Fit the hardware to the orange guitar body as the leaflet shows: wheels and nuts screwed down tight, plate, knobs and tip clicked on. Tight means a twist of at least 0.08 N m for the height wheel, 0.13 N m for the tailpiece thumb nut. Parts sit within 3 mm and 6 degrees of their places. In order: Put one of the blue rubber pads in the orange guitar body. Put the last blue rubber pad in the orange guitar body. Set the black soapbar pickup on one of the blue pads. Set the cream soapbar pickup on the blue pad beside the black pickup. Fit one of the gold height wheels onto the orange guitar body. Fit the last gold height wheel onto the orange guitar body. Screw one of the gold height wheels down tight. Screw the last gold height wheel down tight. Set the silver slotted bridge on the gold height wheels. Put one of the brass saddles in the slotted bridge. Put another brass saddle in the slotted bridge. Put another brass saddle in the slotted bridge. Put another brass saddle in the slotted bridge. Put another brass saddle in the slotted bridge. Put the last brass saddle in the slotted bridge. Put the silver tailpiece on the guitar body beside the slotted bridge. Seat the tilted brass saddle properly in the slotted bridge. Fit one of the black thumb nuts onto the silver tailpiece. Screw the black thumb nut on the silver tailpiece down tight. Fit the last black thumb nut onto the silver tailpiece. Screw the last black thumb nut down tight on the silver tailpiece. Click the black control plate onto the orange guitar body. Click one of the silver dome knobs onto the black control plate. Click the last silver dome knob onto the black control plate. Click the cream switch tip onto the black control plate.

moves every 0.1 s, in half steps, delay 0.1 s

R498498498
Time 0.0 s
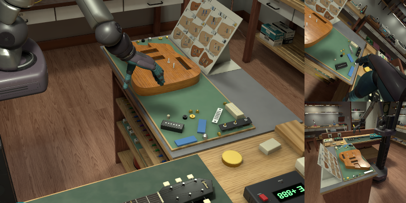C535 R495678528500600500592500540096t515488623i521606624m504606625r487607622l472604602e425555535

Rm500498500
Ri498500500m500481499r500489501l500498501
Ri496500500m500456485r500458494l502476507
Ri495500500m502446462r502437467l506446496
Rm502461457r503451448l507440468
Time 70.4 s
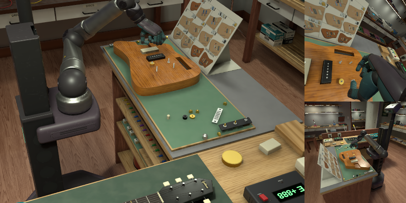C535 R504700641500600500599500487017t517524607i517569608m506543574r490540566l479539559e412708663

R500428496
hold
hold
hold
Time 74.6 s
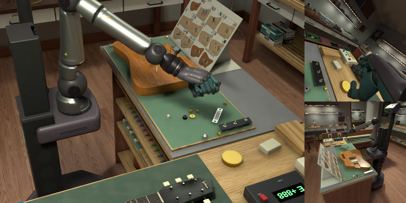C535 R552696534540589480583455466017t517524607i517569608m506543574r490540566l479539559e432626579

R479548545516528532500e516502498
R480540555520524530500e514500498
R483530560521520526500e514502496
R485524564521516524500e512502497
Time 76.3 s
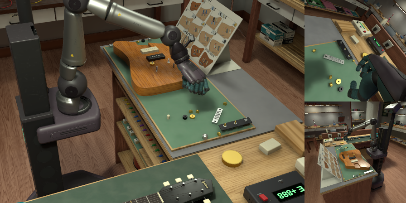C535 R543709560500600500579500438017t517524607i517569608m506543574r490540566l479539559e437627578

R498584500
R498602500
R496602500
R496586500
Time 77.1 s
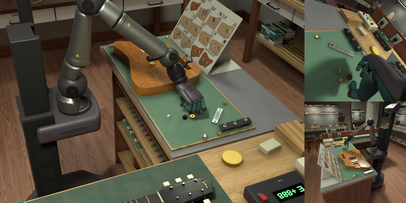C535 R543732560500600500579500438017t517524607i517570608m506543574r490540566l479539559e448629580

hold
R500518498
R502536500
R502548502
R504542502
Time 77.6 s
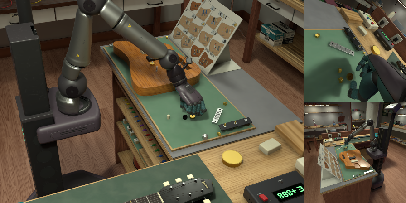C535 R543735560500600500579500438017t517524607i517570608m506543574r490540566l479539559e450629580

R500526500
R500512498
hold
hold
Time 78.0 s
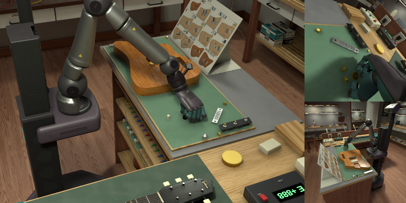C535 R544740560500600500579500438017t517524607i517570608m506543574r490540566l479539559e454631582

Rt500505500i500495500
hold
Ri501495500
Ri501495501
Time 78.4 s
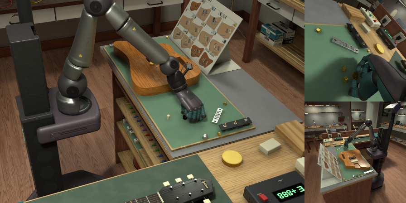C535 R544740560500600500579500438011t517528607i517566607m506543574r490540566l479539559e454631582

Rt500501500
Rt500502499i500495500
Rt500499499i500499499
Rt500501498i500497498m500500498r500500498l500501498
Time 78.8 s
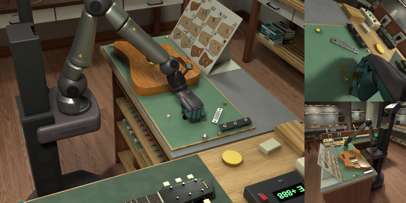C535 R544740560500600500579500438008t517529607i518562608m506543574r490540566l479539559e454631582

Rm500500497r500500497l501500497
Rt501503499m500500497r500500497l501500497
Rm500500497r500500497l501500498
Rt500502500i500497499m500500497r500500497l500501498
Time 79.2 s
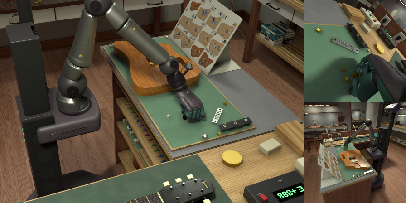C535 R544740560500600500579500438007t518530606i518562607m506543571r490540563l479539556e454631582

Rm500500497
Rm500500497r500501498l500501498
hold
R497488504500498498500
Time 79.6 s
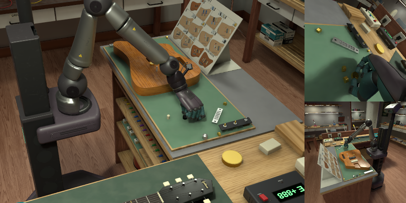C535 R544740560500600500579500438007t518531606i518562607m507544567r490541560l479540554e454631582

R495470513500494498500
R490450533500482500500
R485438564500466500500
R479438595500446500500
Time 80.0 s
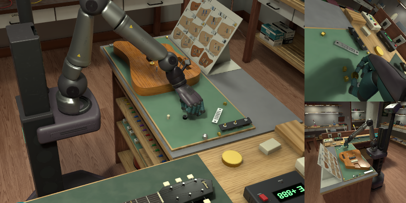C535 R543735563500600500582500443007t518531606i518562607m507543566r490541559l479541553e450630581

R474444620500428500500
R470454635500416502500
R468462639500408502500
R468470639500404500500
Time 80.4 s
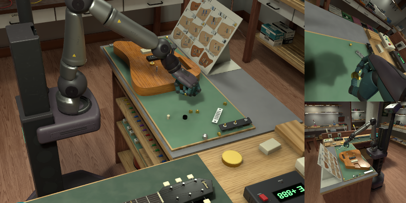C535 R539726583500600500598500481007t518531606i518562607m507543566r490541559l479541553e438627578

R470476635502404500500
R470480635502404500500
R472484640502402500500e524504481
R471488644502400500500
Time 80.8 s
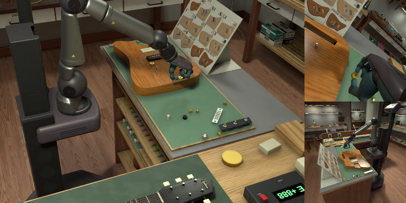C535 R533722606500600499593501536007t518531606i518562607m507543566r490541559l479541553e434626576

R469492649502402502500
R469494647502408502500
R469498645502418502500
R471504632502434502500
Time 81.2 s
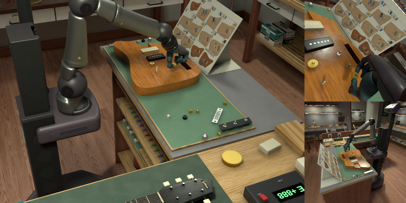C535 R528721631500600498560501580007t518531606i518562607m507543566r490541559l479541553e442628573

R475510608502456502500
R481514579502476500500
R487510544502490500500
R494504519502496500500
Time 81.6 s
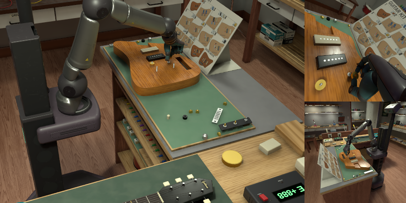C535 R524723649500600499537501593007t518531606i518562607m507543566r490541559l479541553e454631574

hold
hold
hold
R500502498
R502506498502500500500
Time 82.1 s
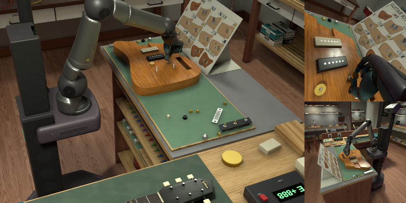C535 R524723650500600499537501593007t518531606i518562607m507543566r490541559l479541553e455631575

R502508496
R500508496
R498508498
R498508498
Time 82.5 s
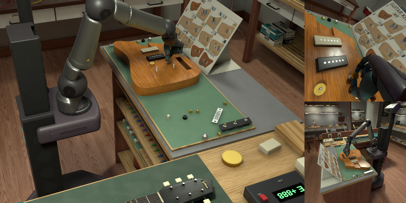C535 R524724650500600500537500593007t518531606i518562607m507543566r490541559l479541553e456632574

hold
hold
hold
R500504498
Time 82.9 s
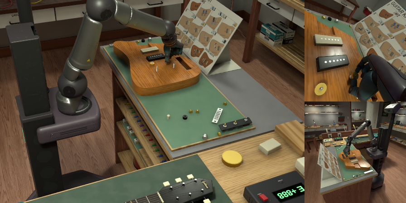C535 R524725650500600500536500593007t518531606i518562607m507543566r490541559l479541553e457632574

R500510498
R500516498
R498516498
R498512498
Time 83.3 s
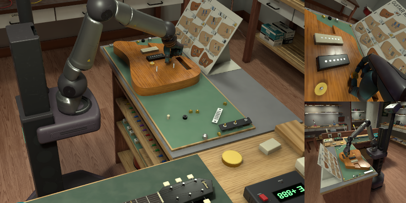C535 R524727650500600500537500593007t518531606i518562607m507543566r490541559l479541553e458632574

R498506498500506500500
R500502498500530500500
R498502496498558500500
R498502496498578500500
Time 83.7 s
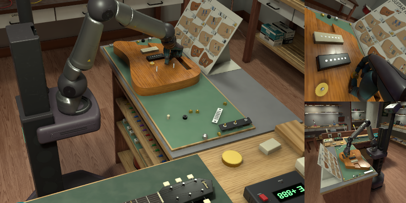C535 R524728650500600500541500591007t518531606i518562607m507543566r490541559l479541553e457632575

R496500497500580500500
R496498498502576500500
R496496498502572498500
R496498498500574498500
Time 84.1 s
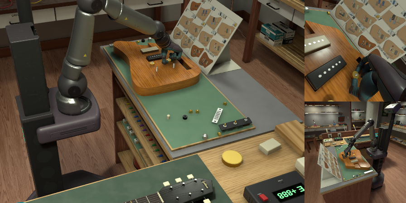C535 R524729650499600500576501565006t517531606i518562607m507543566r490541559l479541553e446629585

R496496498500576498500
R498498500500580498500
R498496500500584498500
R498496500498598498500
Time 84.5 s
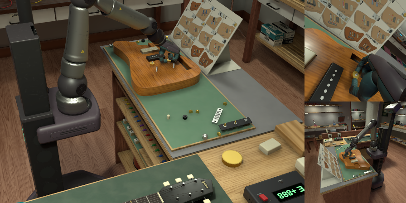C535 R523729649499600501596501527006t517531606i518562607m507543566r490541559l479541553e439629594

R498496500498610498500
R498496500498588498500
hold
hold
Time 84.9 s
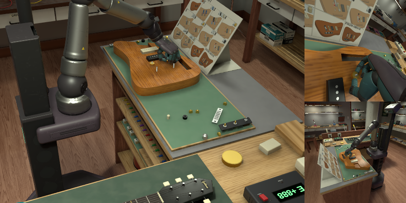C535 R523729650499600501596501471007t516531606i518562607m507543566r490541559l479541553e437632606

hold
R500498500500502500500
hold
hold
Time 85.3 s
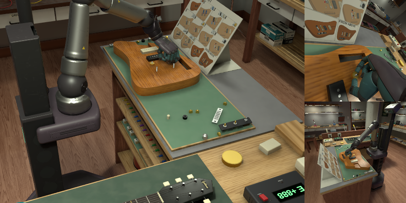C535 R522729649499600500593501464007t516531606i518562607m507543566r490541559l479541553e437632607

hold
Rt500501499i500498499
Rt500501500i500499500
Rt500498500i500502500
Rt500495500i499504500
Rt500493500i499507500m500500502r500500501l500500501
Rt501494500m500500504r500500502l500499503
Rt501498500m500500506l500499504
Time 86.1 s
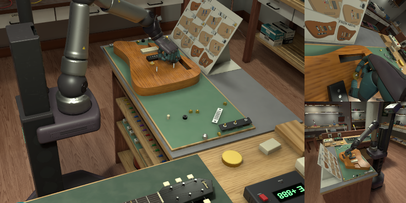C535 R523729650499600500593501463014t516526606i517566608m507543567r490541560l479541554e437632608

Rm500500505r500500502l500499504
R500490498r500500502
R500474498m500500502
R500452498t500501500r499500502l500500501
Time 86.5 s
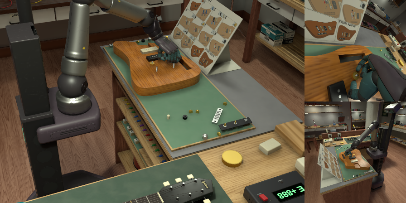C535 R523728650499600500593501463017t517524606i517569608m507543573r490541562l478539558e437632608

R500430496
R498430496r500500502
R498450496
R498478498
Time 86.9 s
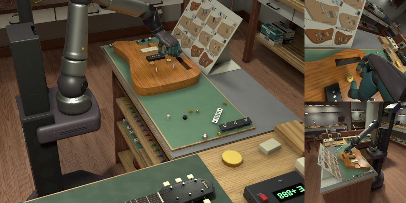C535 R523719650500600500593500463017t517525606i517569608m506543574r490541565l478539559e435631603

Rr500499501
R500498498
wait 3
Rt501499501i500501502
Rt501495508i499507510
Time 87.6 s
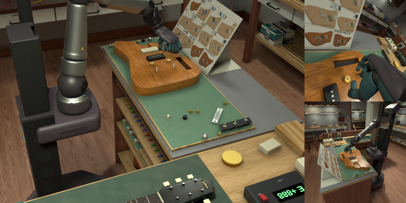C535 R523716650499600500593501463016t517525606i517569608m506543574r490540566l478539559e435630602

Rt502482516i498520516
Rt501471515i499526513
Rt500470507i500525504
Rt498482501i500515499
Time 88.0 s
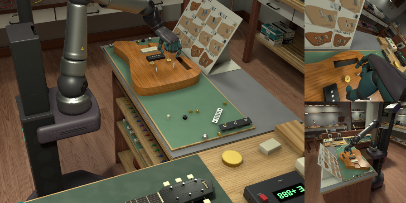C535 R523716650499600500593501463045t519507622i515591624m506543574r490540566l478539559e435630602

Rt497492499i500507499
hold
hold
R500500498500482500500t499503501i500497501
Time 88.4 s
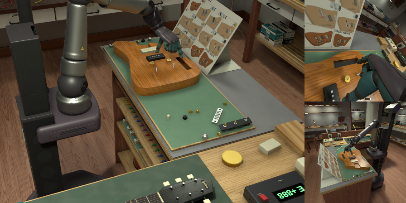C535 R523716650499600500593501463071t516489623i515606623m506543574r490540566l478539559e435630602

R500500498500462500500t500517501i500488502
R500500498500436500500t500516501
R500502496500418500500t500512500i500487500
R498502498502410500500t500511500i500489500
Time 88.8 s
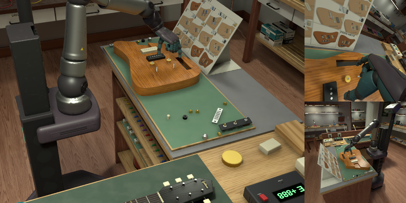C535 R523716650499600500598501481052t515502625i515595626m507543574r490540566l478539559e434629598

R498502498502410500500t500514500i500489500
R498500498502416498500t500513500i500488500
R500498498502420498500t500510500i500489500
R500498496502424498500t500508500i500488500
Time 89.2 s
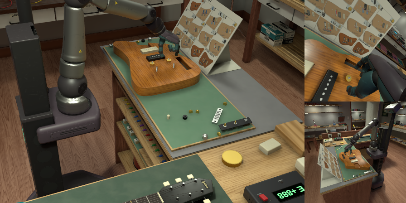C535 R522717650499600499595501532030t515517625i515581626m507543574r490540566l478539559e434627590

R502500498502426500500t500499500i500497500l501500500
R502500498502424500500t500504499i500493499m500500498r500501498l501500498
R502500500502420500500t500500499i500498500m499500500r500501500l501500500
R500498500504412500500t500505499i500494499m500500499r500500499l500500499
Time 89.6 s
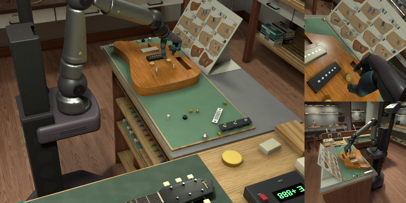C535 R523717650500600499572501569020t515522624i515571625m507543574r490540566l479539559e438627586

R498500500504402502500t500500501i500501500m500500501r500500501l500500501
R498500500504394502500t500503500i500496499m500501500r500499500
R500500500502390502500t500499500i500501500m500500501r500500501
R500500498502390500500t500504499i500496499m500500499r500500499
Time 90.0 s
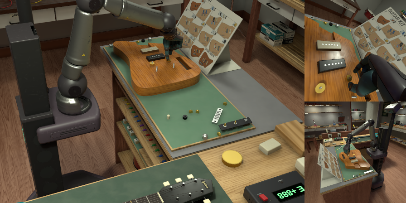C535 R523717650500600500526500597016t515525624i515568625m506543573r490540566l479539559e449629584

R498502498502390500500t499500500i500501500m500500501r500500501
R498504498502390502500t500505500i500497500m500500499r500500499l500500499
R498504498500390502500m500500497r500500497l500500497
R500504498500392502500t500499501i500502501m500500499r500500499l501500500
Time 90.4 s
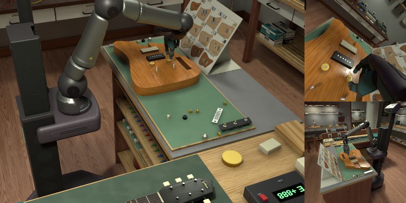C535 R523718650501600501463499593013t515527624i515567625m506543573r490540566l479539559e464636585

R500502498498396502500i500502501m500500502r500500502l500500502
R500502498498408502500t500497500m500500502r500500502l500500502
R498502498498426500500m500500502
R498502498500450500500
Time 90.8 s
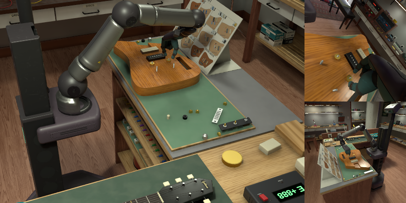C535 R523718651500600501416499554014t515526625i516568626m506543573r490540566l479539559e478645590

hold
hold
hold
R498520500498500500500
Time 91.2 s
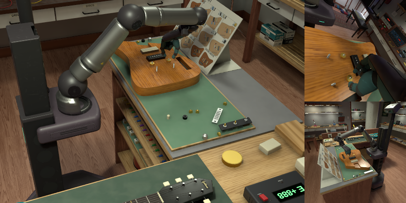C535 R523719651499600501406499535014t515526624i516568626m506543574r490540566l479539559e482649593

R498538500
R498538500
hold
hold
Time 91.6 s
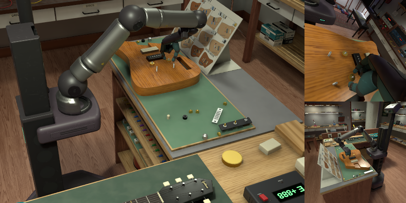C535 R523723651499600500406499535014t515526624i516568626m506543574r490540566l479539559e483650593

hold
hold
Rt500505500i500494500
hold
Ri500493499
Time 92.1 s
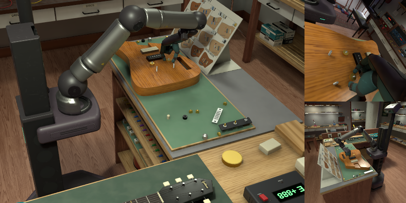C535 R523724651499600500406499535012t515527624i516566626m506543574r490540566l479539559e483650594

Rt500501500i500498499
Rt500503499i501494498m500500499
Rt500507498i501491498m500500497r500500497l500500497
R500500498500522500500l501500497e488488497
R500498496500564500500m500500497r500500497
R500498496500602500500t501507498m500500497r500500497l501501498
